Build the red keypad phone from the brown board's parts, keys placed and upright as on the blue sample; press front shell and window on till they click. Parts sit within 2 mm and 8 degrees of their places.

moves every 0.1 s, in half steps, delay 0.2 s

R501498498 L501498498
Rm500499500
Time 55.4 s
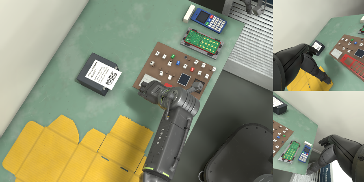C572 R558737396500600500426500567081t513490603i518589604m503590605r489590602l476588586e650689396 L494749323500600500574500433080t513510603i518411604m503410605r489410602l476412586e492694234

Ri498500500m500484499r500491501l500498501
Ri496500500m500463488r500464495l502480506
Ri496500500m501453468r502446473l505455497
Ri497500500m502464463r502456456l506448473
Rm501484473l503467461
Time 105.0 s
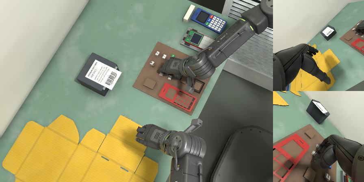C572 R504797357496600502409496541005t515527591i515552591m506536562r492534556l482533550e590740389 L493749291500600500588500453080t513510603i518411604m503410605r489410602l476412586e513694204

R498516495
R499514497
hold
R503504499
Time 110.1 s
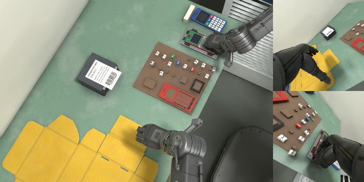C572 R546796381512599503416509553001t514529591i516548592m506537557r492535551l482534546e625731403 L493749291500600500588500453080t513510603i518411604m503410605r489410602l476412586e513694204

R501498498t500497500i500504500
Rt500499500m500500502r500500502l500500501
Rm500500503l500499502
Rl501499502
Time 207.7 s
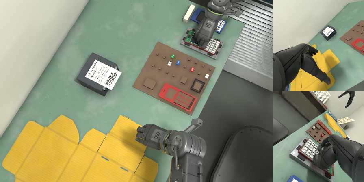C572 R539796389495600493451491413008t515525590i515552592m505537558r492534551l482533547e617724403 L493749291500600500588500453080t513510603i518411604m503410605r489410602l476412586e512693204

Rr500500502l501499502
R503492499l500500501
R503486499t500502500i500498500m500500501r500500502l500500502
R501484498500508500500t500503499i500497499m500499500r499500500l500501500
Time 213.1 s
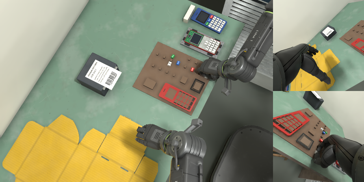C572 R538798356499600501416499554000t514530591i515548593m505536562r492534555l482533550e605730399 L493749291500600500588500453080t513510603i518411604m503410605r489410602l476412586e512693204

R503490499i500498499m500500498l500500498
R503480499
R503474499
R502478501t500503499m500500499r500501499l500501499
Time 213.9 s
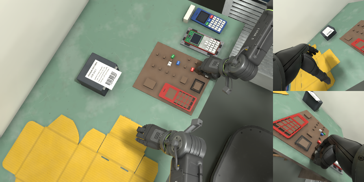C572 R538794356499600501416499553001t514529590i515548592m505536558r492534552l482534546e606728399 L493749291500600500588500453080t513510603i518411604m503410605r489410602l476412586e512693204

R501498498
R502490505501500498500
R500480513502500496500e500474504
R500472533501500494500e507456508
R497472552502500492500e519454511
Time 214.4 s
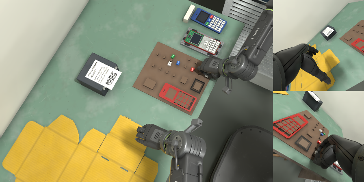C572 R538794356499600501415499553001t514529590i515548592m505536558r492535551l482534546e605727400 L493749291500600500588500453080t513510603i518411604m503410605r489410602l476412586e512693204

R498476574501500489500e537460515
R498482588501500489500e542470514
R498494592501500489500
R497502590503500490500
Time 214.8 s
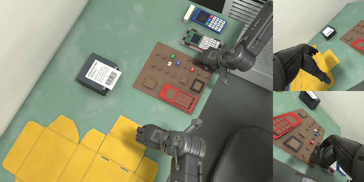C572 R538790365504600502416502553000t514529590i515548592m505536558r492535551l482534546e609720401 L492749291500600500588500453080t513510603i518411604m503410605r489410602l476412586e512693204

R498514574503500490500
R499518557
R501522536502500496500
R501524521
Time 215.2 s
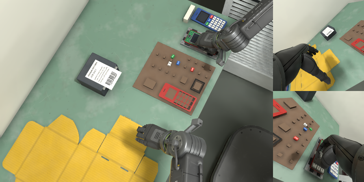C572 R538790381511599502416508553001t514529590i515548592m505536558r492535551l482534546e615717403 L493749291500600500588500453080t513510603i518411604m503410605r489410602l476412586e512693204

R503520508t501503498r500500499
R501516503
R503510499
R504508497
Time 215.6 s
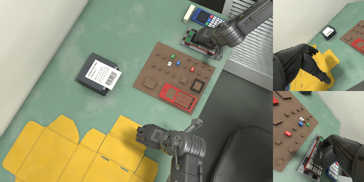C572 R538794386513599503416509553001t514529590i515548592m505536558r492535551l482534546e615719403 L493749291500600500588500453080t513510603i518411604m503410605r489410602l476412586e512693204

R502504496
R497502496
hold
R497500496
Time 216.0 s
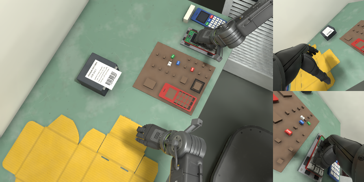C572 R538796386512599503416509553000t515529590i515548592m505536558r492535551l482534546e615720403 L493749291500600500588500453080t513510603i518411604m503410605r489410602l476412586e512693204

hold
R499500497
hold
hold
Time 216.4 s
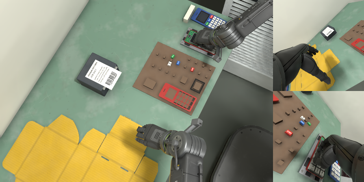C572 R537796385512599503416509553001t515529590i515548592m505536558r492535551l482534546e614720403 L493749291500600500588500453080t513510603i518411604m503410605r489410602l476412586e512693204

hold
Rt500501500i500499500
Rt501500500i500500501
Rt500499500i500501500
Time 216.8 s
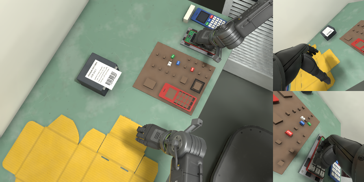C572 R537796385512599503416509553001t515529590i515548592m505536558r492535551l482534546e614720403 L493749291500600500588500453080t513510603i518411604m503410605r489410602l476412586e512693204

Rt500498500i500502500
Rt500497500i500503499
hold
hold
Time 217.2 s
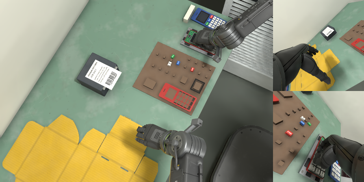C572 R537796385512599503416509553002t515528590i515549592m505536558r492535551l482534546e614720403 L493749291500600500588500453080t513510603i518411604m503410605r489410602l476412586e512693204

hold
R503494499
R503488499
R495482497t500501500i500501500m500500501r500500501l500500501
R486478493501500503500m500500503r500499502l500499502
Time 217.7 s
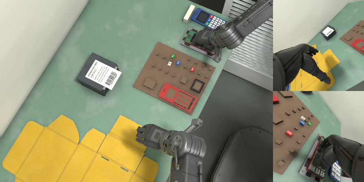C572 R537796385512599503416509553005t515526590i515551591m505536558r492535551l482534546e614720403 L493749291500600500588500453080t513510603i518411604m503410605r489410602l476412586e512693204

R468478484499500506500r500499504
R448480475498500508500t500500501m500500503r500499502l501499502
R426486465497500510500r500500502l500500501
R409494459499500511500l500500501
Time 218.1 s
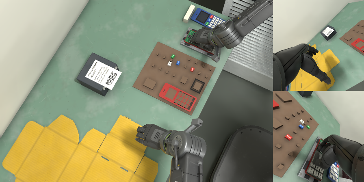C572 R534793384511599503416508553005t515527590i515552591m505536560r492534553l482533548e613719402 L493749291500600500588500453080t513510603i518411604m503410605r489410602l476412586e512693204

R400502454498500513500r500500501l500500501
R402510455498500513500r500500501
R417518460498500513500m500500501e428522461
R435522469499500511500e443520466
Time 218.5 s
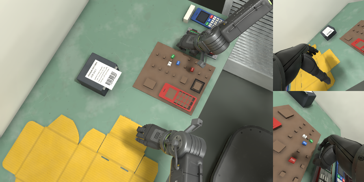C572 R521791379506600502416504553005t515527591i515552591m505536562r492534555l482533549e600721398 L493749291500600500588500453080t513510603i518411604m503410605r489410602l476412586e512693204

R458522480
R478520490
R491512496
R498508499501500503500
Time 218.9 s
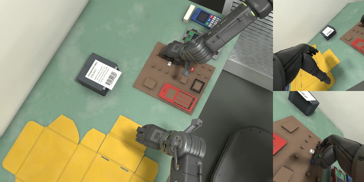C572 R506795372500600501416500553005t515527591i515552591m505536562r492534555l482533550e589724392 L493749291500600500588500453080t513510603i518411604m503410605r489410602l476412586e512693204

hold
hold
hold
hold
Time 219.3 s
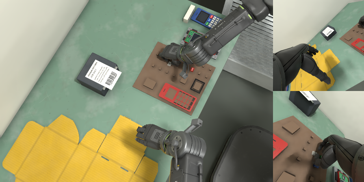C572 R504797372499600501416498554005t515527591i515552591m505536563r492534555l482533550e588726391 L493749291500600500588500453080t513510603i518411604m503410605r489410602l476412586e512693204

R501498498
R501502498
R498508495
R498514495
R500514496
R501512498
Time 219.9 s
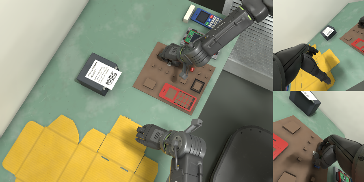C572 R504798371499600501416498554005t515527591i515552591m505536563r492534555l482533550e588726391 L493749291500600500588500453080t513510603i518411604m503410605r489410602l476412586e512693204

hold
R503504499
R503500499
Rt500502500i500497500
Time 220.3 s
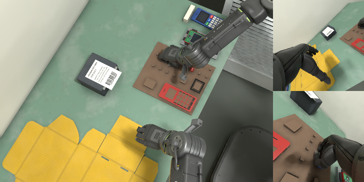C572 R504800371499600501416498554005t515527591i515552591m505536563r492534555l482533550e587728390 L493749291500600500588500453080t513510603i518411604m503410605r489410602l476412586e512693204

Rt500505500i500495500
hold
Ri501495500
Rt500499499i500499499
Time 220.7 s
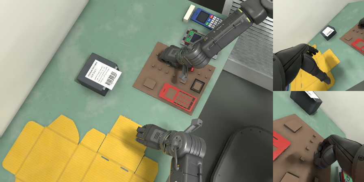C572 R504800371499600501416498554001t515529591i515549592m505536563r492534555l482533550e587728390 L493749291500600500588500453080t513510603i518411604m503410605r489410602l476412586e512693204

Rt500501498i500497498m500500498r500500498l500500499
Ri500498498m500500497l500500498
R503496499t500503499i500497499r500500497
R503490499m500500497l501501498
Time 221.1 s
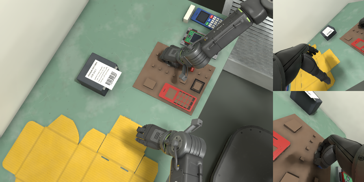C572 R504800371499600501416498554000t515529590i515548591m505536562r492534554l482533549e587728390 L493749291500600500588500453080t513510603i518411604m503410605r489410602l476412586e512693204

R503480499r500501498
R502474501
R502478501l500500499
hold
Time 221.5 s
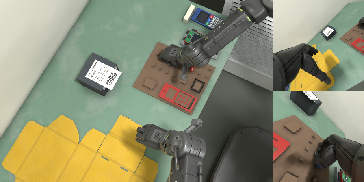C572 R504798371498600501416498554000t515529591i515548592m505536558r492534552l482534547e588727391 L493749291500600500588500453080t513510603i518411604m503410605r489410602l476412586e512693204

hold
hold
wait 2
R508488502
R516476508499500497500
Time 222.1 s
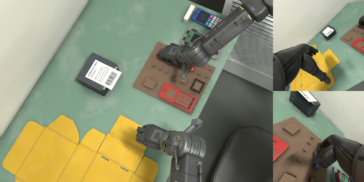C572 R504797371499600501416498554000t515529591i515548592m505536558r492534551l482534546e588726391 L493749291500600500588500453080t513510603i518411604m503410605r489410602l476412586e512693204

R533468518500500496500e524474518
R552468529499500493500e540468528
R572472543500500491500
R588476553500500491500
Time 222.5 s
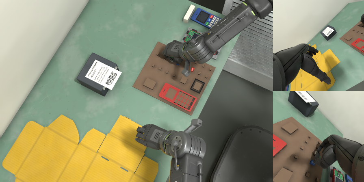C572 R507793373500600501416500554000t515529591i515548592m505536558r492534551l482534546e590724393 L492749291500600500588500453080t513510603i518411604m503410605r489410602l476412586e512693204

R595482556500500491500
R599490558500500491500
R597500557501500489500e590490525
R591508555500500491500e580490518
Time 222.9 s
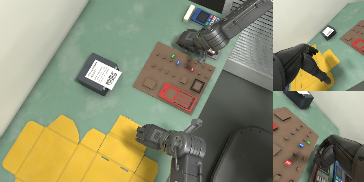C572 R522789382505600501416503554000t515529591i515548592m505536558r492534551l482534546e603720400 L493749291500600500588500453080t513510603i518411604m503410605r489410602l476412586e513694204

R576514545500500491500
R559522535
R539520521
R525522512
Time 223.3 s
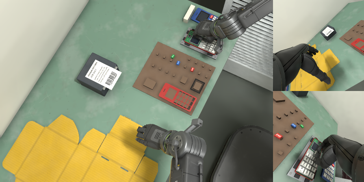C572 R538791391510600501416508553000t515529591i515548592m505536558r492534551l482534546e619718404 L493749291500600500588500453080t513510603i518411604m503410605r489410602l476412586e512693204

R511518505
R505516503501500498500
R503512499
R504508497
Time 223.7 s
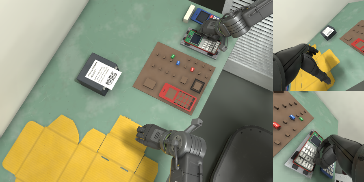C572 R542794394511599501416509553000t515529591i515548592m505536558r492534551l482534546e623719404 L493749291500600500588500453080t513510603i518411604m503410605r489410602l476412586e512693204

R502502496
R499500497
R497500496
R495500496
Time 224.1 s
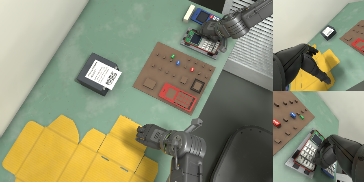C572 R542796393511599501416509553000t515529591i515548592m505536558r492534551l482534546e623720404 L493749291500600500588500453080t513510603i518411604m503410605r489410602l476412586e512693204

hold
hold
hold
Rt501502500i500498499
